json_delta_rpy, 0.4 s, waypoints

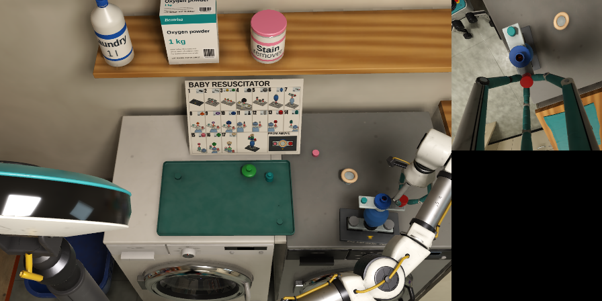R 483 -724 232, 0 0 -100, 62 -79 0, 23, tips 0 -19 199, 16 9 199, -15 8 199. Base. Camera -194 -260 1564, 54 5 -84, 4 -100 -4

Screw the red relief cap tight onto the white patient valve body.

{"arm": {"position": {"x": 0.0, "y": 0.0, "z": -2.0}, "rotation": {"roll": 0.1, "pitch": 0.1, "yaw": -1.1}, "grip": 0.05, "thumb": {"thumb_x": 0.0, "thumb_y": 14.0, "thumb_z": -4.2}, "index": {"index_x": -18.8, "index_y": -10.9, "index_z": -6.8}, "middle": {"middle_x": 19.2, "middle_y": -8.9, "middle_z": -8.0}}, "base": {"forward": -0.5, "left": 0.5, "turn_left": 0.0}}
